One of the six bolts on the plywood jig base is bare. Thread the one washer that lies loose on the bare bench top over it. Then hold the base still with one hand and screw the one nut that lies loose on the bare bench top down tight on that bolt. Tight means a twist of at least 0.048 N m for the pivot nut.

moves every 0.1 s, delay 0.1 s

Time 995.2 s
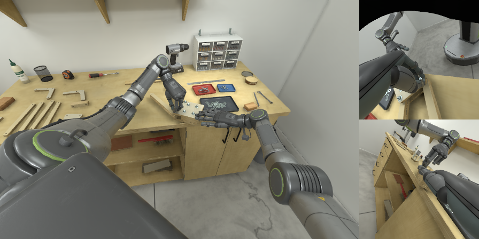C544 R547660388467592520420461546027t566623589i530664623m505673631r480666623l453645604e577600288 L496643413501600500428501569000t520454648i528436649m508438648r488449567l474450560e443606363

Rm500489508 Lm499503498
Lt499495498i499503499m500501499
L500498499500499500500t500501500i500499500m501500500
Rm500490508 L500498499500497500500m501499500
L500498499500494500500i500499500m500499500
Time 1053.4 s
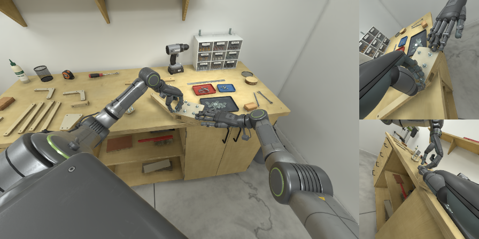C544 R547660388467592520420461546027t566623589i530664623m505672631r480666623l453645604e578600288 L496642412500600500419499441017t518462648i529427650m507427649r488451575l474452569e416619346

Rm502490508 L502499498500446500500r500500502
Rm502491507 L502499499500442500500l501501501
Rm501492506 L501500499500440500500r500501502
Rm500492506 L502500498500445501500
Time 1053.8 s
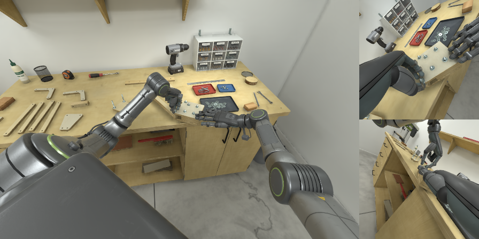C544 R547660388467592520420461546027t566623589i530664623m506673631r480666623l453645604e578600288 L497642413501600500477500403017t518462648i529427650m507427649r488451578l474453571e432630342

L502501497500454502500
Rm499491507 L502501497500468502500
hold
Rm498490508
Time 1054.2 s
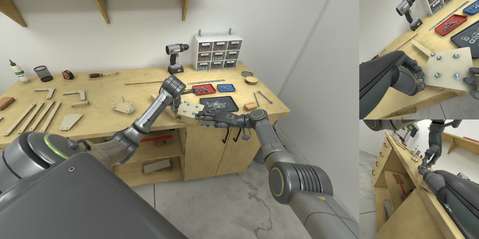C544 R547660388467592520420461546027t566623589i530664623m505673630r480666623l453645604e577600288 L497643412501600501528500404017t518462648i529427650m507427649r488452579l475453571e447635340

Rm498489508
L500499499
Rm500489508
Rm501489508
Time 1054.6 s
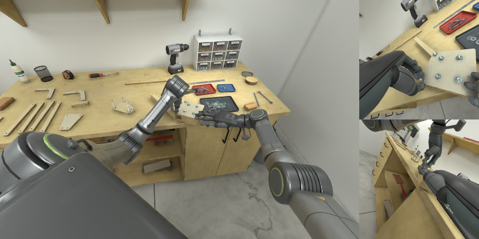C544 R547660388467592520420461546027t566623589i530664623m504672631r480666623l453645604e577600289 L497643412500600500531500405017t518462648i529427650m507427649r488452579l475453571e448635340

Rm502490508
Rm502490508 L501499499
Rm503491507
hold
Rm502490508
Rm501490508
Rm500490508
hold
Rm499489508 Lt500498500i500503500m500503500
Rm499489509 Lt500495500i500506500m500505500
Rm498489508 L501499499i500507500m500506500
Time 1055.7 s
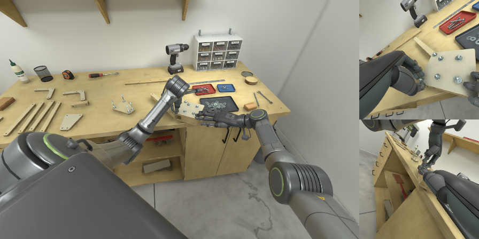C544 R547660388467592520420461546027t566623589i530664623m505672631r480666623l453645604e577600289 L497643412500600500530500405015t518461648i529428650m507428649r488452579l475454571e449635340

Rm499489508 Lt500496500i500507500m500506500
Rm499489508 Lt500496500i500507499m500503499
Rm500490508 Lt500496500m500500499
Rm501490508 Lt500497499i499503499m500504498r500500499
